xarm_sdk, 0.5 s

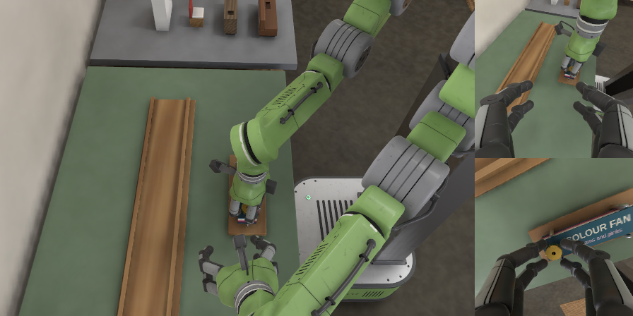R 422 219 67, 0 0 -100, -38 -93 0, 20, tips 18 -18 147, 18 18 147, -18 18 147, -18 -19 147. L 458 383 200, 17 -69 -70, -97 -24 0, 67, tips 18 42 147, 18 -41 147, -18 -42 147, -18 42 146. Base. Camera 476 651 931, -3 -55 -84, -100 2 3
right.set_servo_cartesian([421.6, 219.2, 67.2, -179.9, 0.1, -22.3])
right.set_gripper_position(135)
right.move_thumb(18.3, -17.9, 146.6)
right.move_index(18.4, 18.1, 146.9)
right.move_middle(-18.4, 18.1, 146.7)
right.move_ring(-18.4, -18.5, 147.0)
left.set_servo_cartesian([458.1, 383.3, 200.5, 179.7, -45.3, -76.2])
left.set_gripper_position(453)
left.move_thumb(18.4, 41.8, 146.8)
left.move_index(18.4, -41.4, 146.7)
left.move_middle(-18.4, -41.8, 146.5)
left.move_ring(-18.4, 41.6, 146.5)
base.move(0.0, 0.0, 0.0)

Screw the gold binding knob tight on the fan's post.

right.set_servo_cartesian([422.1, 218.1, 63.7, -180.1, 0.2, -20.5])
right.set_gripper_position(24)
right.move_thumb(18.3, -9.4, 146.6)
right.move_index(18.4, 8.7, 147.0)
right.move_middle(-18.4, 10.0, 146.8)
right.move_ring(-18.4, -8.7, 147.1)
left.set_servo_cartesian([458.0, 383.3, 200.5, 179.7, -45.3, -76.1])
left.set_gripper_position(456)
left.move_thumb(18.4, 41.9, 146.8)
left.move_index(18.4, -41.7, 146.7)
left.move_middle(-18.4, -42.1, 146.5)
left.move_ring(-18.4, 42.0, 146.5)
base.move(0.1, 0.0, 0.0)
